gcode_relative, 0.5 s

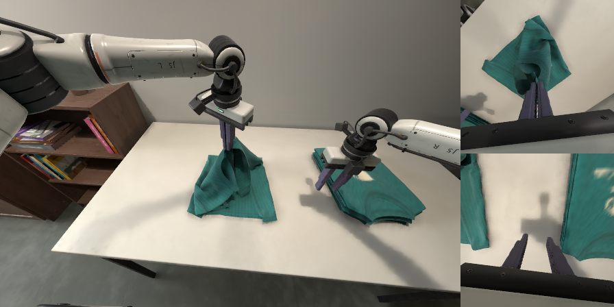R 480 -311 112, 0 0 -100, -2 -100 0, 44. L 528 40 241, 15 0 -99, 52 85 8, 4. Base. Camera 152 6 573, 71 5 -70, 7 -100 0

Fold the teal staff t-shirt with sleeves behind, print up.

T2 G91 G1 X32.5 Y33.4 Z12.6 A1.3 B-2.7 C-7.3 S0.9
